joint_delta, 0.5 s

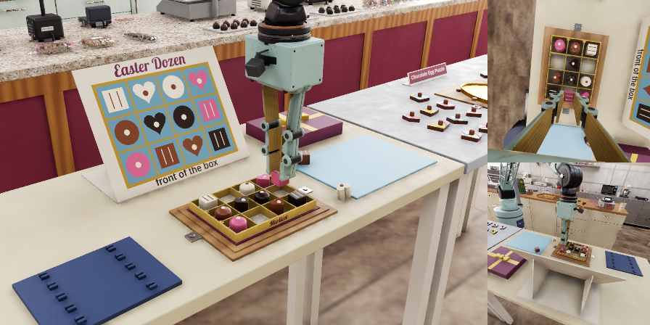R joints 26 47 77 0 57 -26, 854 -407 82, -1 0 -100, 0 -100 0, 25. Torso joints 41. Base. Camera 1464 247 503, -56 -71 -42, -78 62 0

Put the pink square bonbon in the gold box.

R501503510502483498499 B500500500
